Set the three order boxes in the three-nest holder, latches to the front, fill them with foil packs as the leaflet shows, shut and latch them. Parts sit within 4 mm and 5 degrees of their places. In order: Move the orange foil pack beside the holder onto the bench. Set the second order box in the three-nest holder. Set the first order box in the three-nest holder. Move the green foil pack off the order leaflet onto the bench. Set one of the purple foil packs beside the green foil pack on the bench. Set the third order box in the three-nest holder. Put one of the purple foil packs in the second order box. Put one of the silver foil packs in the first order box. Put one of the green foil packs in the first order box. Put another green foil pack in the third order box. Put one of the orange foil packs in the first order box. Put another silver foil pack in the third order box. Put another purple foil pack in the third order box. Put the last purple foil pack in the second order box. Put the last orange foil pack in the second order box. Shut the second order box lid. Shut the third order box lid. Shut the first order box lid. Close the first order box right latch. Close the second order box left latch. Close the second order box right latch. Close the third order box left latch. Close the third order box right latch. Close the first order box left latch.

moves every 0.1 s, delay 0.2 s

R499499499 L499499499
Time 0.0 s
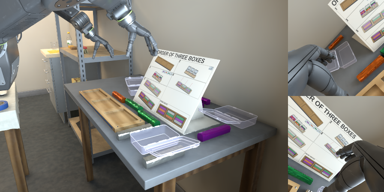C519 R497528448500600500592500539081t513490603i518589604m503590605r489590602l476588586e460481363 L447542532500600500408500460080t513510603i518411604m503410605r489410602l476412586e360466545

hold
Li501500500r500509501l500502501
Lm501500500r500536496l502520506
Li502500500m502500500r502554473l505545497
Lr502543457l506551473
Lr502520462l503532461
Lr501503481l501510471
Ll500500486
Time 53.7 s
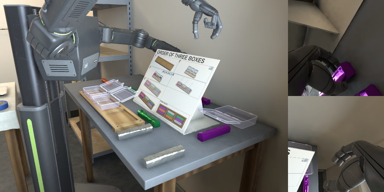C519 R551511435500600500600500491040t512513605i520565605m505565605r492534556l482533550e477468379 L556593519550583476575473560028t513482605i520442606m505441605r491466556l482467550e493522575

L499498500t501489497i500506498m500503498r500500498l501500499
L499492500t502483496i499508498m500505498l501500498
L499485500t502483496i499509498m499507498r500500497
L498478498l501500498
L496474497t501486496i499510497r500500498l501500498
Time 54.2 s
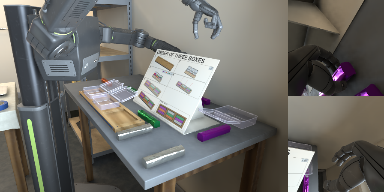C519 R551511435500600500600500491040t512513605i520565605m505565605r492534556l482533550e477469379 L556593519550583476575473560024t513480604i520443606m506442605r491466554l482467549e493522575

L494474496r500500498l500500498
L495477496r500500498l500500498
L496485497
Lr500500498l500500498
L498496499
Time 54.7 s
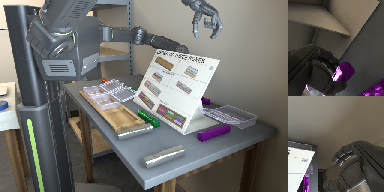C519 R551511435500600500600500491040t512513605i520565605m505565605r492534556l482533550e477468379 L555583518550583476575472560023t512479604i520444605m505443605r492466551l482467546e491518577

hold
Lt502485497r500499498l500499499
hold
L499495499
L499487499
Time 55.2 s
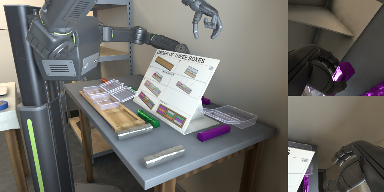C519 R551511435500600500600500491040t512513605i520565605m505565605r492534556l482533550e477469379 L554582518550583476575473560023t512480604i520444605m505443605r492466548l482466544e491517577

L499480499
L499477500e500489501
L499481500
hold
L499494499
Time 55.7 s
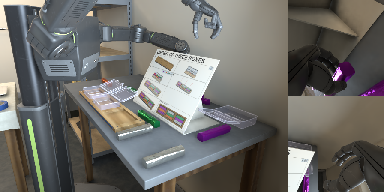C519 R551511435500600500600500491040t512513605i520565605m505565605r492534556l482533550e477469379 L554577518550583476575473560023t512480605i520444605m505443605r492466548l482466544e490516578

hold
hold
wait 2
B501498505
B502495515
Lt503485496i498509498r500499499l500499499 B503492527
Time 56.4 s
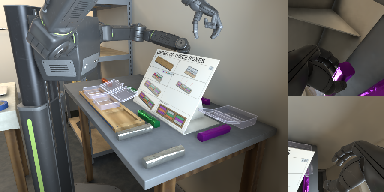C519 R551511435500600500600500491040t512513605i520565605m505565605r492534556l482533550e477469379 L554575518550583476575473560023t512480605i520444605m505443605r492466548l482466544e490514578

B505489537
B507485547
B508482557
B509480565
B510478571
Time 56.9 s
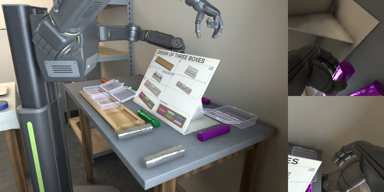C519 R556511444500600500600500501040t512513605i520565605m505565605r492534556l482533550e489469381 L550575528552583481568473568023t514479604i520443606m505443605r492465547l481465543e481514581

B511477576
B512476580
B513475583
B513474583
B512475582
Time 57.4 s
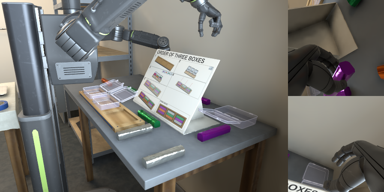C519 R563511470500600500596500527040t512513605i520565605m505565605r492534556l482533550e514469391 L536575549555583495548473583023t514479604i520443606m505443605r492465547l481465543e455514582

Lt500486496i499511497m501507497r500499500 B511476579
B511477576
B510479570
B509481563
Li498509497m499506498 B508483554
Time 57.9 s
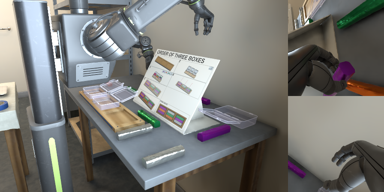C519 R563511500500600500585500553040t512513605i520565605m505565605r492534556l482533550e539469411 L515575568554583511523473594023t513479604i520444606m506443605r492464547l481465543e428514576

B506486545
B505489534
B503493524
B502496513
hold
